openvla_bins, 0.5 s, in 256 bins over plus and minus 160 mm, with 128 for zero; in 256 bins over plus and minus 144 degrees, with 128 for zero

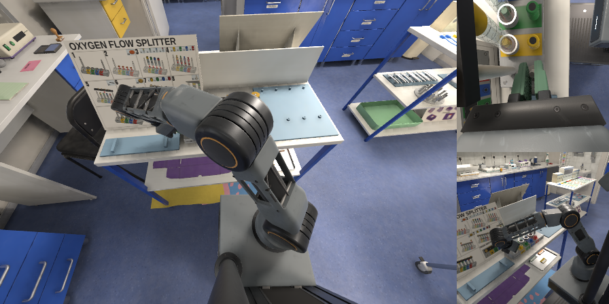R -147 -83 548, 63 27 73, 23 83 -50, 9. Base. Camera 495, 0 -52 -86

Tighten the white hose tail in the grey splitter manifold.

128 127 128 128 133 135 65 128 128 128
